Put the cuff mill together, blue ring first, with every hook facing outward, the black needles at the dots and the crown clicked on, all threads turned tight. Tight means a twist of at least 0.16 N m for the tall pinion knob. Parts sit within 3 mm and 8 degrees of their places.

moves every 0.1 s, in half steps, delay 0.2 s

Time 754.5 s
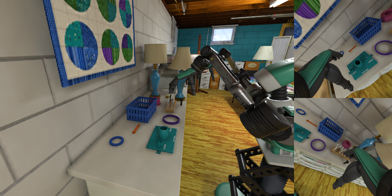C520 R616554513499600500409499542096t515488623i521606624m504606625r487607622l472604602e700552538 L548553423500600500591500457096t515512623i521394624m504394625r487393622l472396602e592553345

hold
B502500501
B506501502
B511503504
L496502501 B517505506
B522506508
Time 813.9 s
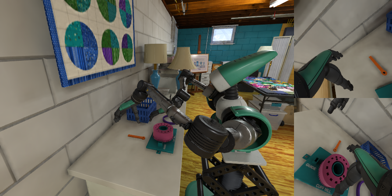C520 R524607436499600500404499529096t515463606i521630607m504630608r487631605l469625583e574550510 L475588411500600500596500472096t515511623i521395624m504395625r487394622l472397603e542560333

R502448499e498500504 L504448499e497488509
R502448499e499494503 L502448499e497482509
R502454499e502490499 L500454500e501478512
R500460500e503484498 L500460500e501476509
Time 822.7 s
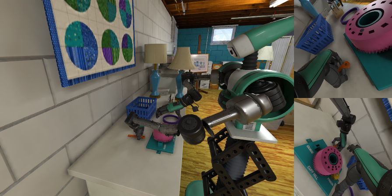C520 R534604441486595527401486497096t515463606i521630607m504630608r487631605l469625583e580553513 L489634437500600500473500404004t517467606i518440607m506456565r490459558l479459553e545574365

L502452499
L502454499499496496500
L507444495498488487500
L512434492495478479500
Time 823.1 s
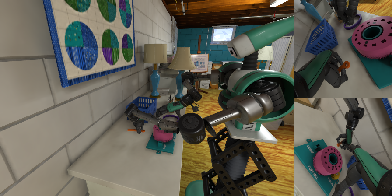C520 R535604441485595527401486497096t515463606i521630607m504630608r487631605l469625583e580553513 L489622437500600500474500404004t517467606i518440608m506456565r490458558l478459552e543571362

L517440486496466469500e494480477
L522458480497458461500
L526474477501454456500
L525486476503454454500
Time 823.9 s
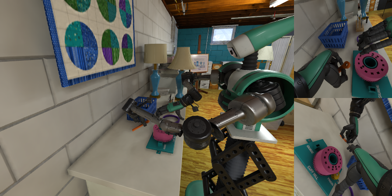C520 R535604441486595527401486497096t515463606i521630607m504630608r487631605l469625583e580553513 L499607430547588512526500403004t517467606i519440608m506456565r490458558l478459552e547572348

L530494472522454461500e548518425
L530494472524456461500
L532494473527456465500
L535496473531454467500
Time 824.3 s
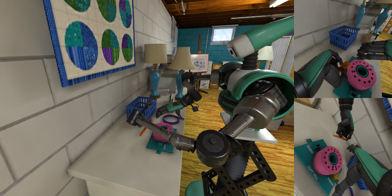C520 R535603441485595527401486497096t515463606i521630607m504630608r487631605l469625583e580553513 L505605426561568542556500417004t517467606i519440608m506456565r490458558l478459552e557576332

L535494473533454470500
L535494473535456473500
L536496475537456477500
L536496478538458481500
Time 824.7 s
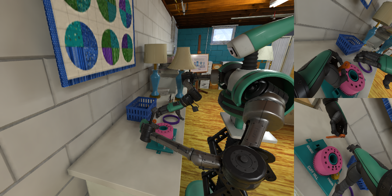C520 R535604441486595527401486497096t515463606i521630607m504630608r487631605l469625583e580553513 L513602421552537577583500444004t517467606i519440608m506456565r490458558l478459552e573578317

L530498484531464486500
L523498487525474490500e569538494
Re497494499 L514500493517484496500e552538505
L507500495511492498500e535528508
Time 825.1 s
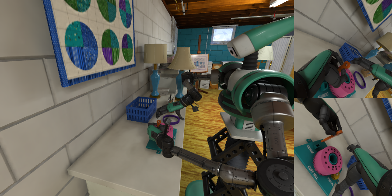C520 R535603441485595527401486497096t515463606i521630607m504630608r487631605l469625583e580553513 L518600417532513594594500467004t517467606i519440608m506456565r490458558l478459552e589582311

L502498499504496499500
hold
hold
Lt501498500i500504498
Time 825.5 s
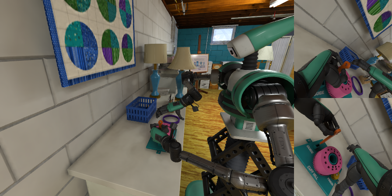C520 R535603441485595527401486497096t515463606i521630607m504630608r487631605l469625583e580552513 L519600416528509596596500472004t517467606i519440608m506456565r490458558l478459552e594585312

hold
hold
L503510498503496498500
L505522497504492495500t500496499i501505498e527524511
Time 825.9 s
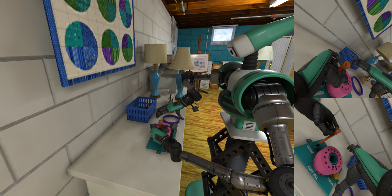C520 R535604441485595527401486497096t515463606i521630607m504630608r487631605l469625583e580552513 L519600416528509595596500471004t518468607i518440608m506456565r490458558l478459552e594585312

L505524497504492495500e528526512
L503516498502494499500e520520511
R500498500 L502510499e512510506
Le504502502
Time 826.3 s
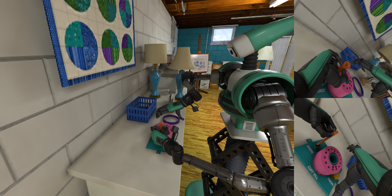C520 R535604441485595527401486497096t515463606i521630607m504630608r487631605l469625583e580553513 L520604416524506597597499476004t518468607i518441608m506456565r490458558l478459552e598590314

hold
hold
hold
L498500501503502501500
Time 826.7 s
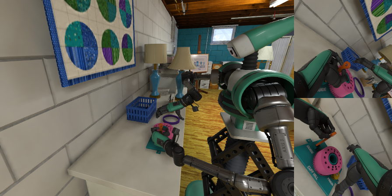C520 R535603441485595527401486497096t515463606i521630607m504630608r487631605l469625583e580552513 L520605416523506597597499477004t518468607i518441608m506456565r490458558l478459552e599590314

L498500501506506501500
L497500499507506503500
L497500499506504501500
hold
hold
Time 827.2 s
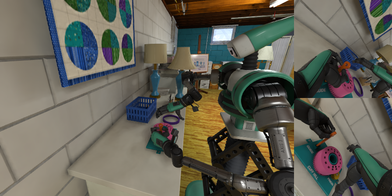C520 R535603441485595527401486497096t515463606i521630607m504630608r487631605l469625583e580552513 L519605416526503596596501474004t518468607i518441608m506456565r490458558l478459552e599593317

hold
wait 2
L500502500499500503500
L502506499
L502508499
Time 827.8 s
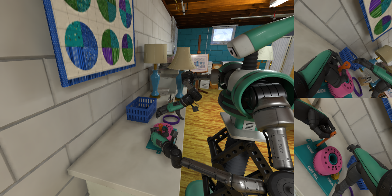C520 R535603441485595527401486497096t515463606i521630607m504630608r487631605l469625583e580552513 L519605416527502596596502473004t518468607i518441608m506456565r490458558l478459552e599593317

L500510500
hold
L501502502
hold
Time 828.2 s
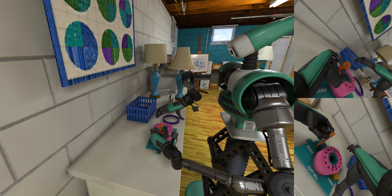C520 R535603441485595527401486497096t515463606i521630607m504630608r487631605l469625583e580552513 L519607416527502596596502473004t518468607i518441608m506456565r490458558l478459552e599594318

hold
hold
L500512500
L500526500
L500526500
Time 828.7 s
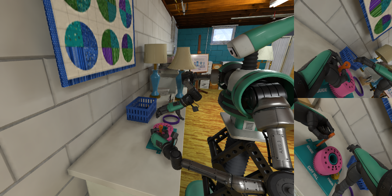C520 R535603441485595527401486497096t515463606i521630607m504630608r487631605l469625583e580552513 L519608416527502596596502473004t518468607i518441608m506456565r490458558l478459552e599594319

L500518500
L500508500
hold
hold
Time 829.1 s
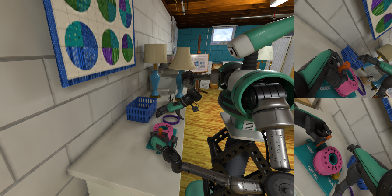C520 R535603441485595527401486497096t515463606i521630607m504630608r487631605l469625583e580552513 L519612416527502596596502473004t518468607i518441608m506456565r490458558l478459552e600597321

Rt500501501i500499501
Rt500505506i501494507m501497503r500491505l500499502
Rt502512511i502489510m502489509r500456510l501482516
Rt502518513i503482513m502483513r501420488l506439519 L502500499
Rt502518511i502482511m502481513r502426464l509420489
Rt501513507i501487507m501486508r504459457l507439458 L500500500
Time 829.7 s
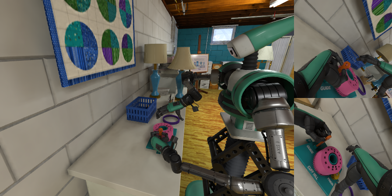C520 R535603441485595527401486497096t516471614i523622615m505623615r487600614l470613596e580552513 L519612416527502596596502473004t518468607i518441608m506456565r490458558l478459552e600596321

Rl504476461
Rt498503501
Rr500500497l501500497
R500486500t498505501i500490501m500494500r500500496l501501495 Lt500498499i500502499
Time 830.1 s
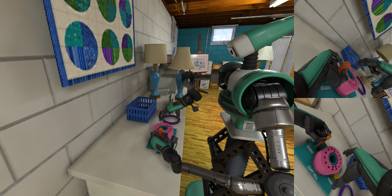C520 R535603441485595527401486497096t517487623i524606624m506607625r490541571l478539565e580552513 L519612416527502596596502473004t518468607i518441608m506456565r490458558l478459552e600597321

R500462500t499510501i500485501m500488500 L501500497t499500500i500501500
R498428501t499515501i500486501m500487500l500500497 Lt500501500i500499500
R498394501t500513500i500488500m500487500e497452502 Lt500502500i500498500
R503372508499498498500t500512500i500487500m500488500e504438512 L500500500t500503500i500498499
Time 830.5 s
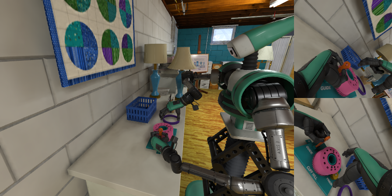C520 R535596441485595527401486497081t515498624i524592625m506595625r490540567l479539560e579550513 L519612415527502596596502473005t518468607i518440608m506456565r490458558l478459552e600596320

R509364520497494499500t500513500i500488500m500488500 Lt500503500i500497500
R516376545496486498500t500513500i500488500m500488500 L498498489t499507501i499492500m500500504r500501502l500501502
R527398571493478497500t500511500i500490500m500488500 L493498473t499504500i499493500m500500506r501503504l500502503
R537428599489470495500t500509500i500495500m500490500 L490498461t499502499m500500506r500501506l500501502e512502499
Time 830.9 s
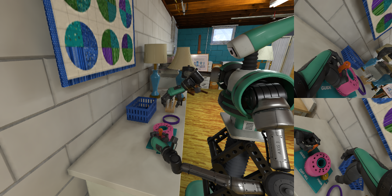C520 R536572443485596525401486494053t515512624i524578625m506582625r490540566l478539559e583538519 L519612415527502596596502473010t518472607i518437608m506456565r490458558l478459552e600596320

R547458621487462495500t500502500i500497500m500495500 L489498459t500500499m500500505r500500505l500500502e512506504
R550482633485458493500t500503500m500497500 L492498467l501500502e507502500
R553496636486458490500i500498500r500500499 L494498477m500500502r500500502e502498496
R553506636486458490500t500506499i499496499m500497499r500500497l500501498 L496498488r500500502l500500502e501498497
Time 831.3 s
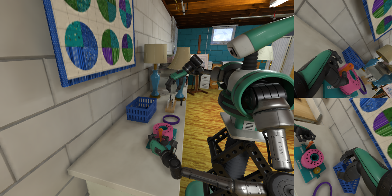C520 R546558468483598512406488468034t515521624i524570625m506571625r490540566l478539559e613541542 L517612407527502596596502473016t517475607i517431608m506456573r490459564l478460556e602597320

R550512633488458489500t500501500i500499500m500499500r501500500l501500500 L498500494m500500501l500500502e500498500
R545528625488460489500i500501500m500501500r500500501 Le500498500
R538556608489466491500l500500501
R527592581493474493500 Ll500500501
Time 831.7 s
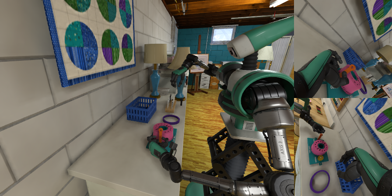C520 R557561494489599499419490442030t515524624i524569625m506569625r490540566l479539559e651541548 L516611405527502596596502473017t517475607i517431608m506456574r490459566l478460558e602596320

R518618554497484495500
R510634529499490496500
R506640513
R502640503
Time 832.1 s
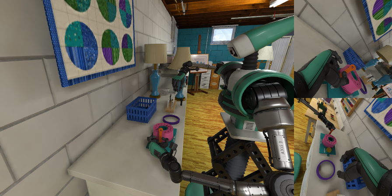C520 R561580506493600494427491432032t515524624i524570625m506570625r490540566l478539559e661539546 L516612405527502596596502473017t517475607i517431608m506456574r490459566l478460559e602596320

R502636499
R502618499
R502590499
R502558499
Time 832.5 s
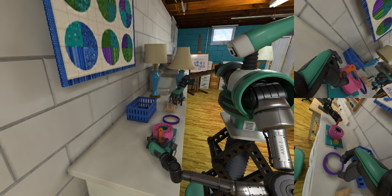C520 R562609507494600494428492431032t515524624i524570625m506570625r490540566l478539559e658543547 L516612405527502596596502473017t517475607i517431608m506456574r490459566l478460559e602596320

R500532500
R499514498
hold
R500500500
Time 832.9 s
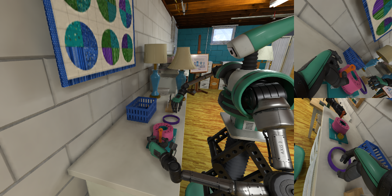C520 R562621507494600494428492431032t515524624i524570625m506570625r490540566l478539559e656546547 L516612405527502596596502473017t517475607i517431608m506456574r490459566l478460559e602596320

hold
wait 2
R498518501
R496536501
R494544502
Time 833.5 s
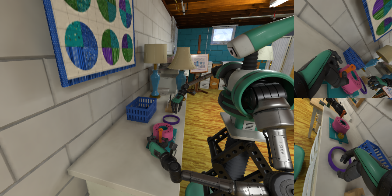C520 R561622508494600495428492431032t515524624i524570625m506570625r490540566l478539559e655546547 L516612405527502596596502473017t517475607i517431608m506456574r490459566l478460559e602596320

R497540502
R498530501
R500518500
hold
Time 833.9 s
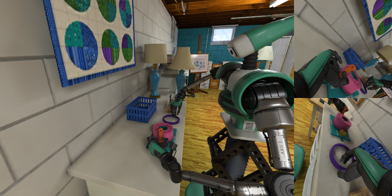C520 R560631508494600494428492431032t515524624i524570625m506570625r490540566l478539559e652550547 L516612405527502596596502473017t517475607i517431608m506456574r490459566l478460559e602596320

hold
R500500500
hold
Rt500503500i500498500m500498500
Rt500506500i500496500m500496500
Ri500496500m500496500
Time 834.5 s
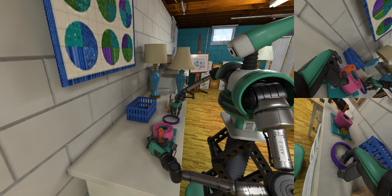C520 R561632508494600495428492431031t515524624i524570625m506570625r490540566l478539559e652550547 L516612405527502596596502473017t517475607i517431608m506456574r490459566l478460559e602596320

Rt500505500i500496500m500496500
Rt500504500i500496500m500496500
Rt500504500i500496500m500496500
Rt500504500i500495500m500496500
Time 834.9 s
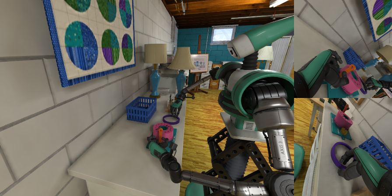C520 R561632508494600495428492431019t515531624i524564625m506565625r490540566l478539559e652550547 L516612405527502596596502473017t517475607i517431608m506456574r490459566l478460559e602596320

Rt500504500i500495500m500496500
Rt500504500i500495500m500496500
Rt500505500i500495500m500496500
Rt499500500i499500500m500496500
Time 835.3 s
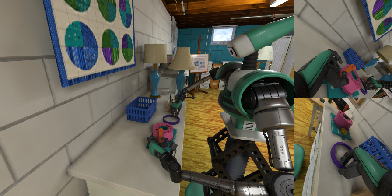C520 R561632508494600495428492431010t515535625i524559625m506560625r490540566l478539559e652550547 L516612405527502596596502473017t517475607i517431608m506456574r490459566l478460559e602596320

Ri500500499m500495500
Rt500508498i499495499m500498499
Rt502520493i499490497m499495496r500500497l501500498
Rt503529488i497486495m499490494
Rt504529487i497485494m499488494r500500497l501500497
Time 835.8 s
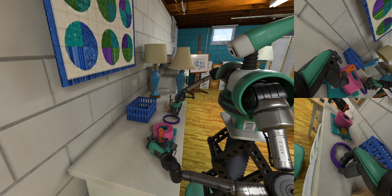C520 R561632508494600495428492431006t515537625i524557626m506557625r490540566l478539559e652550547 L516612405527502596596502473017t517475607i517431608m506456574r490459566l478460559e602596320

Rm499487494r500500497
R500498500498500501500l501500498
R500496500r500500497l501501498
R500482500l500500498
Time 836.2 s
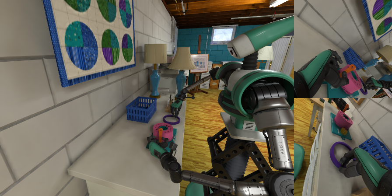C520 R561631508493600494428491431004t515538624i524557626m505557625r490540562l479540555e652550547 L516612405527502596596502473017t517475607i517431608m506456574r490459566l478460559e602596320

R500466500r500501497l500500498
R500466500
R500476500i497485493m500487493r500501497l500501498
R500488500
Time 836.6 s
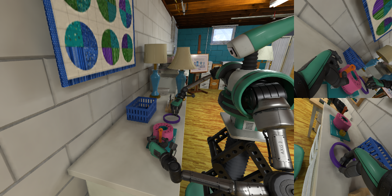C520 R561626508493600494428491431004t515538624i524557626m505557625r490541559l479540553e654548547 L516612405527502596596502473017t517475607i517431608m506456574r490459566l478460559e602596320

hold
Rr500501499l500501499
hold
hold
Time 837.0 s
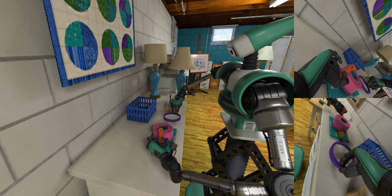C520 R561625508493600494428491431004t515538624i524556625m506557625r490542557l478541551e654547547 L516612405527502596596502473017t517475607i517431608m506456574r490459566l478460559e602596320

R501476497r499502499 L500476500
R497448492 L501450502
R490418478 L503420501
R483402458 L500402500
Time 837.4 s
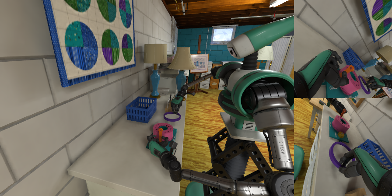C520 R560618507493600494428491431004t515538624i524556625m506557625r490543556l478542551e655546547 L516605405527502596596502473017t517475607i517431608m506456574r490459566l478460559e602594318

R472410427 L500412500
R461432401498500501500e441520507 L500434500e497482485
R452460385 L500460500e501494494
R449480377 L498478501e501496497
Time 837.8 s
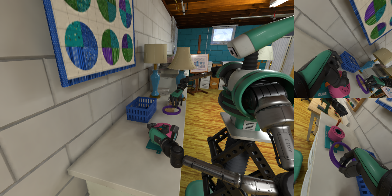C520 R553601490493600494428490431004t515538624i524556625m506557625r489543556l478542551e650547548 L517588405527503596596502473017t517475607i517431608m506456574r490459566l478460559e601587312

R449496370497500502500 Le499498498
R449498370 L499496498
R454502376
R457506389
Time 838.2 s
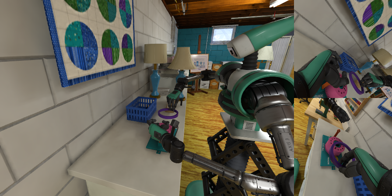C520 R542600464492599493428489431004t515538624i524556625m506557625r489543556l478542551e625556545 L516586405527502596596502473017t517475607i517431608m506456574r490459566l478460559e600587312

R468520418498500504500
R480532450t505527488i496485494
R492532478 L501500502
R498522494
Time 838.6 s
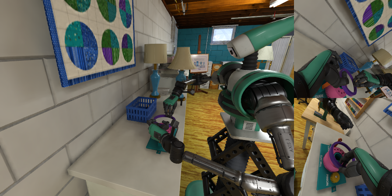C520 R536604449491599492428488431004t515538624i524556625m506557625r489543556l478542551e608563537 L516587405527502596596502473017t517475607i517431608m506456574r490459566l478460559e600587311

R500510500
hold
hold
hold
